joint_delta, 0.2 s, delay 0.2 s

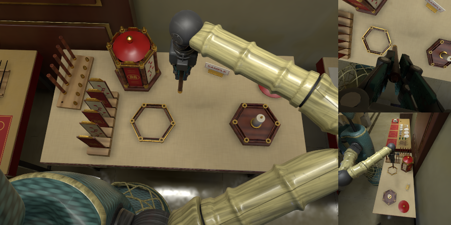R joints 124 54 68 124 109 84 61, 591 -204 457, 1 2 -100, 7 -100 -2, 13. Torso joints 780. Base. Camera 156 -255 1252, 33 8 -94, 19 -98 -1

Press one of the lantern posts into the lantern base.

R520616474477465559382487 B500500500
